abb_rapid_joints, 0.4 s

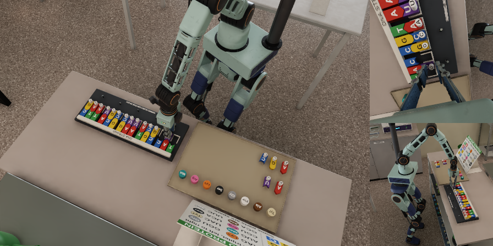R joints -13 41 -6 113 7 27 71, 474 68 63, 0 0 -100, -93 -36 0, 28. Torso joints 414. Base. Camera 857 513 1188, -36 -33 -87, -71 71 2
MoveAbsJ [-13.4,40.7,-5.6,112.6,7.5,27.0,71.3], vmax, fine, tool0;
g_MoveTo 27.6;
Set_torso [414.4];
Set_base [0.0,0.0,0.0];

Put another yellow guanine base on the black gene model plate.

MoveAbsJ [-17.5,37.0,-4.9,115.2,5.6,28.2,77.2], vmax, fine, tool0;
Set_base [-0.1,-0.1,0.0];
